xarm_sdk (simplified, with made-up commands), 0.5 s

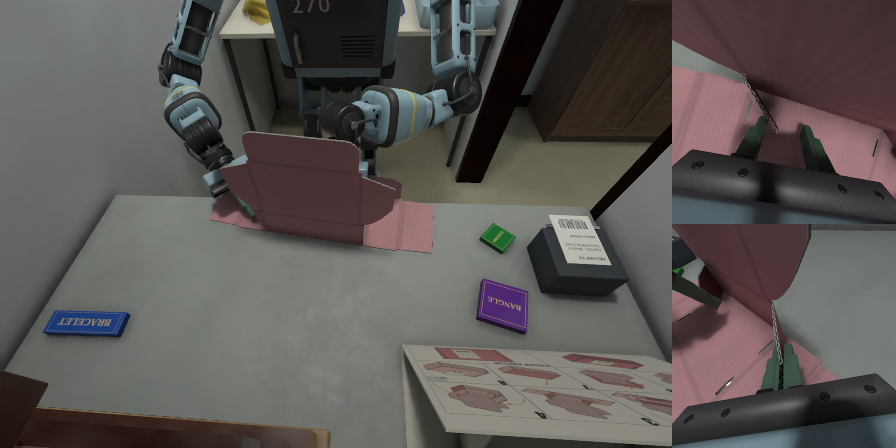R 517 -167 808, 59 57 -57, 70 -71 2, 2. L 529 39 819, 39 -2 -92, -5 -100 0, 46. Base. Camera 980 89 1390, -60 -8 -80, -8 100 -4
right.set_servo_cartesian([517.2, -166.5, 808.4, 178.3, -55.4, 46.1])
right.set_gripper_position(18)
left.set_servo_cartesian([528.6, 39.4, 819.5, 179.7, -22.7, -2.6])
left.set_gripper_position(358)
base.move(0.0, 0.0, 0.0)

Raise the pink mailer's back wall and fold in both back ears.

right.set_servo_cartesian([516.9, -166.4, 803.5, 178.3, -54.4, 46.2])
right.set_gripper_position(0)
left.set_servo_cartesian([514.8, 101.5, 804.1, 179.2, -19.7, -2.4])
base.move(-0.1, 0.0, 0.0)
